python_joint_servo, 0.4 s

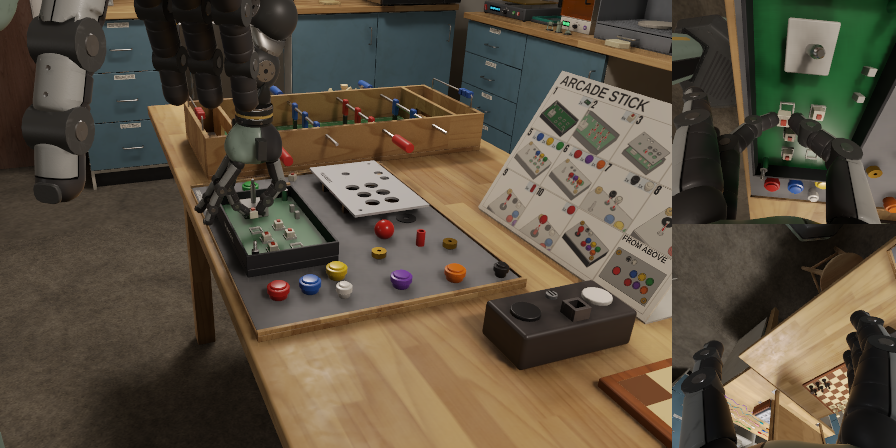R joints -39 139 48 111 -73 32 61, 493 -265 417, 0 0 -100, 0 100 0, 126, tips 0 -75 145, 23 74 147, 0 74 147, -23 74 147. L joints 67 76 -104 124 -62 -22 -13, 306 353 74, -4 -2 -100, 82 57 -5, 8, tips 0 13 145, 23 -84 143, 0 -12 146, -23 -79 145. Torso joints 852. Base. Camera 655 -545 507, -20 88 -44, 97 23 2
right.servo_j([-0.683, 2.425, 0.845, 1.936, -1.276, 0.560, 1.063])
right.gripper.move(0.126)
right.move_thumb(0.000, -0.075, 0.145)
right.move_index(0.023, 0.074, 0.147)
right.move_middle(0.000, 0.074, 0.147)
right.move_ring(-0.023, 0.074, 0.147)
left.servo_j([1.164, 1.328, -1.815, 2.161, -1.079, -0.381, -0.224])
left.gripper.move(0.008)
left.move_thumb(0.000, 0.013, 0.145)
left.move_index(0.023, -0.084, 0.143)
left.move_middle(0.000, -0.012, 0.146)
left.move_ring(-0.023, -0.079, 0.145)
torso.move(0.852)
base.move(0.000, 0.000, 0.000)

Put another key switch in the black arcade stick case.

left.servo_j([1.158, 1.320, -1.817, 2.147, -1.071, -0.380, -0.240])
left.gripper.move(0.000)
left.move_thumb(0.000, -0.002, 0.138)
left.move_index(0.023, -0.089, 0.139)
left.move_middle(0.000, 0.011, 0.135)
